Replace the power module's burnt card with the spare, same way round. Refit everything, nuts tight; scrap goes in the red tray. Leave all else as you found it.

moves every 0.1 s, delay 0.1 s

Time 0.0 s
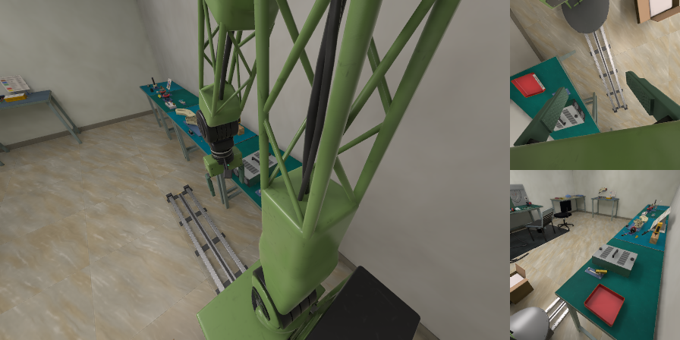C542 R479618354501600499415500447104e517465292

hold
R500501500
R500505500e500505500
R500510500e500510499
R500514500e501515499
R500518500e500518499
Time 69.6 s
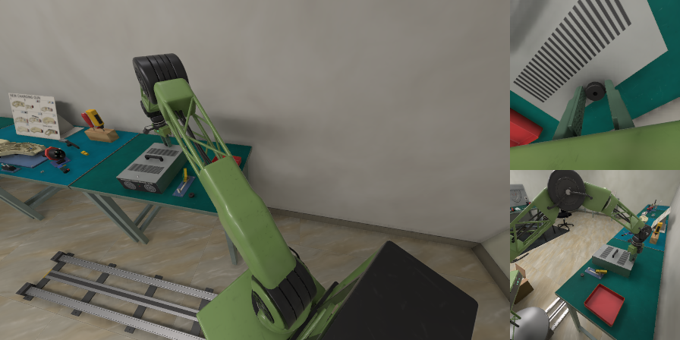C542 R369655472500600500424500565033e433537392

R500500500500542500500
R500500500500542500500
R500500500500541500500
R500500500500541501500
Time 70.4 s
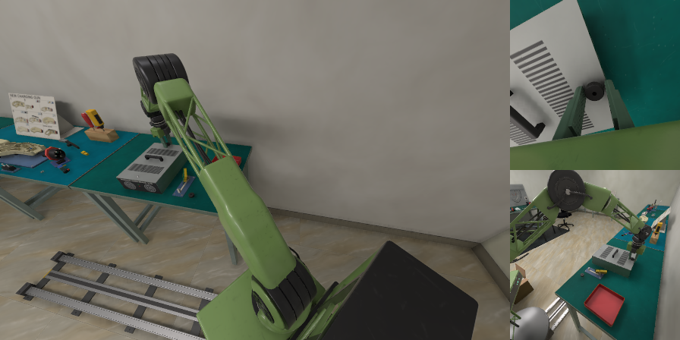C542 R369655472500600500541500591027e433538392

R500500500500502500500
hold
R500500500500500500494
hold
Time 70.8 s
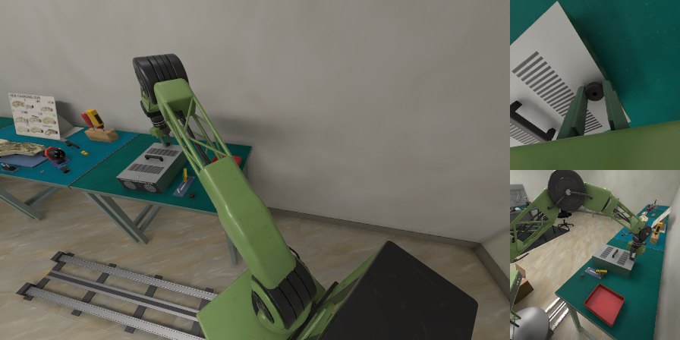C542 R368655471500600500545500589026e433538392

hold
R500500500500483500500
R500500500500465500500
R500500500500458500500
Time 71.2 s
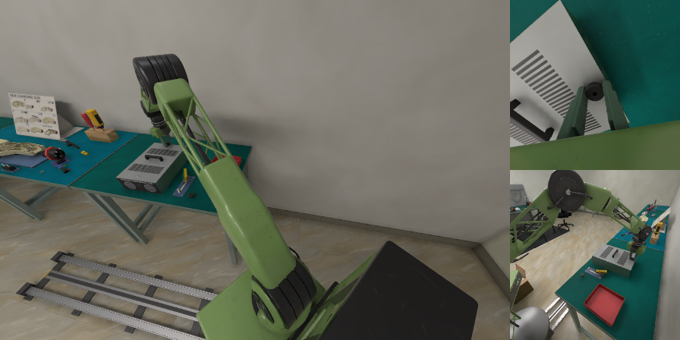C542 R368655472500600500537500593026e433538392

R500500500500459500500
R500500500500459500500
R500500500501458500500
R500500500501458500500
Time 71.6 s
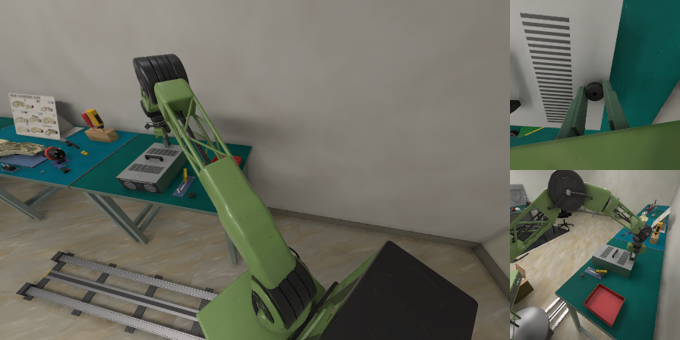C542 R368655472500600500476500597026e433538392

R500500500500459500500
R500500500501459500500
R500500500501458500500
R500500500501458500500
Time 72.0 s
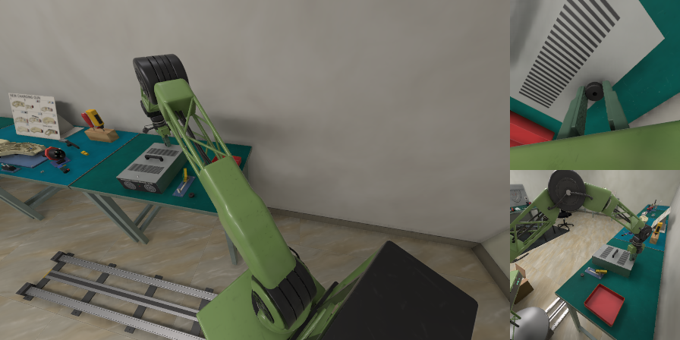C542 R368655472500600500419500559026e433538392

R500500499501459500500
R500500499501459500500
R500500499500459500500
R501500499500458500500
